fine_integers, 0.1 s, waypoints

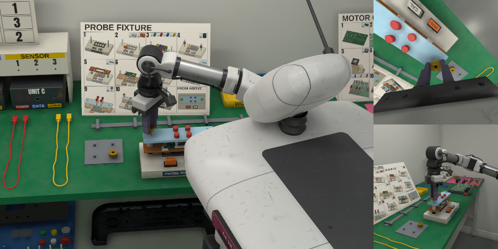R 725 100 124, 0 1 -100, -59 81 0, 25. Camera -642 568 1205, 74 -32 -60, -37 -93 3
72545,10023,12404,-9738,29825,88,2456

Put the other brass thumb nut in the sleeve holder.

72727,10488,14404,-7732,30410,86,2176
